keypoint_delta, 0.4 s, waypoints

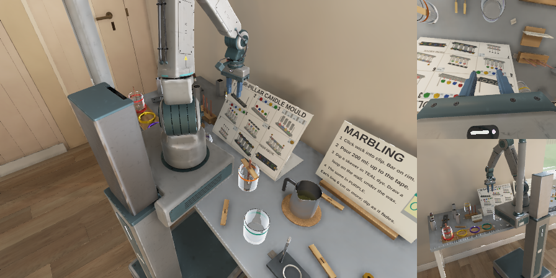R 96 522 911, 0 100 0, -73 0 68, 41. Base. Camera 784, -2 65 76, 100 2 0

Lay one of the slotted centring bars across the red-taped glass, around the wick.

R616484412481500485520500513 B500500500
